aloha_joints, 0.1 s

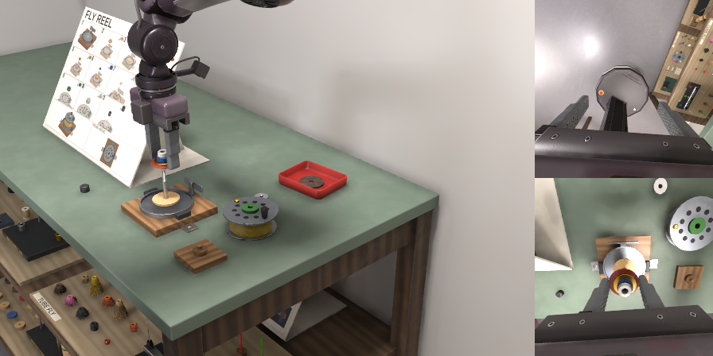R joints 3 67 -23 95 -73 -25 -10, 363 -418 113, 0 0 -100, -96 -29 0, 46. L joints -27 17 -24 135 12 -104 42, 272 142 191, 0 0 -100, 42 -91 0, 110. Torso joints 931. Base. Camera -707 -124 623, 81 -37 -45, -43 -90 -2
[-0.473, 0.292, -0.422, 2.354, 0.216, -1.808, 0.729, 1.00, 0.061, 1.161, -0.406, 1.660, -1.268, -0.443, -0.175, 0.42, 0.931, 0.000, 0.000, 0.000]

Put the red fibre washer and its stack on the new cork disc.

[-0.474, 0.292, -0.422, 2.353, 0.216, -1.806, 0.728, 1.00, 0.058, 1.157, -0.408, 1.661, -1.263, -0.446, -0.176, 0.28, 0.931, 0.000, 0.000, 0.000]
